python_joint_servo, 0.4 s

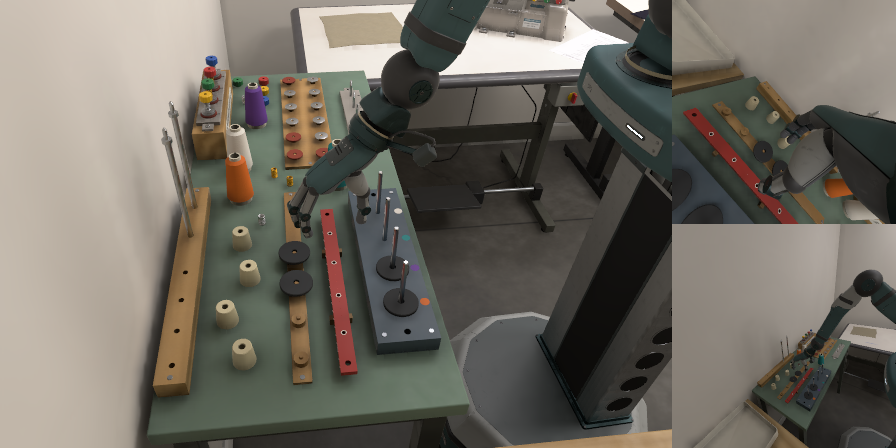R joints -8 39 116 -11 1, 585 93 981, -3 1 -100, 99 13 -3, 69, tips 15 5 124, 21 89 125, 4 89 126. Torso joints 772. Base. Camera 669 683 1513, -11 -74 -67, -99 14 0
arm.servo_j([-0.145, 0.675, 2.032, -0.185, 0.017])
arm.gripper.move(0.069)
arm.move_thumb(0.015, 0.005, 0.124)
arm.move_index(0.021, 0.089, 0.125)
arm.move_middle(0.004, 0.089, 0.126)
torso.move(0.772)
base.move(0.000, 0.000, 0.000)

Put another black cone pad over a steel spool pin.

arm.servo_j([-0.129, 0.950, 1.782, -0.234, 0.003])
